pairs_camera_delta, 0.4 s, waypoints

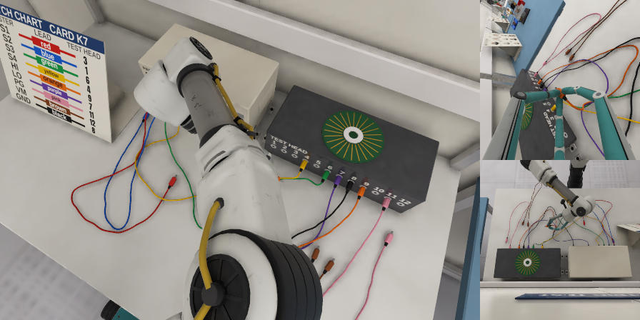R 70 35 606, 70 53 49, -63 12 77, 7, tips 0 -6 198, 10 5 199, -11 5 199. Base. Camera 724, 0 -45 -89

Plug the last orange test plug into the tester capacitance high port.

position x=-63 y=-37 z=+19 rotation rx=+0.4 ry=-9.2 rz=-18.4 grip=-7 thumb thumb_x=+0 thumb_y=+3 thumb_z=-1 index index_x=-11 index_y=-4 index_z=-4 middle middle_x=+13 middle_y=-4 middle_z=-5 | base forward=+0 left=+0 turn_left=+0.0
